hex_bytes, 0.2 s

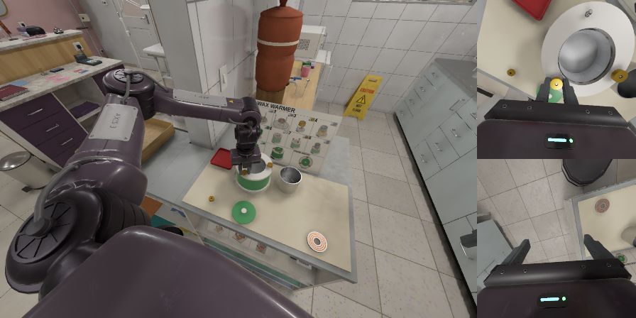R 516 354 61, 0 100 0, -83 0 55, 110. L 25 544 417, 0 100 0, 99 0 13, 24. Base. Head 34 48. Camera 689, 0 74 67, 100 0 0

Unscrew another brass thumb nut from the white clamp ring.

8008008008008008000008007FF8007E87F925BE33800800800800800
